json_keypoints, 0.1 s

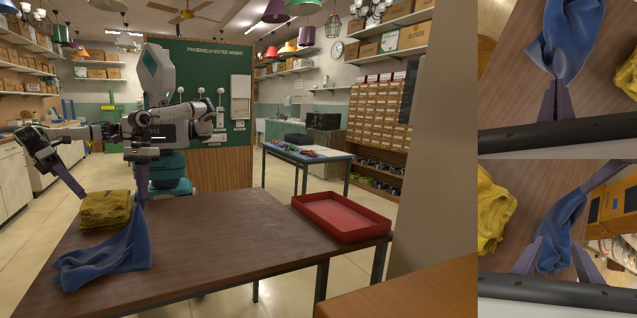R 544 -194 1002, 30 64 -71, 78 25 57, 57. L 571 11 989, 15 -2 -99, -62 -78 -8, 3. Base. Camera 1381 194 1306, -95 18 -24, 19 98 0
{"right": {"points": [508.3, -270.4, 1086.6, 514.2, -203.5, 979.9, 574.8, -183.8, 1023.7]}, "left": {"points": [553.0, 13.7, 1107.6, 563.7, 2.7, 988.0, 577.9, 20.3, 989.8]}, "base": [0.0, 0.0, 0.000]}

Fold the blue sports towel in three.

{"right": {"points": [497.9, -267.9, 1090.5, 500.2, -197.3, 986.1, 563.4, -180.7, 1027.3]}, "left": {"points": [539.4, 24.4, 1133.7, 552.7, 14.7, 1014.3, 568.9, 31.2, 1017.0]}}
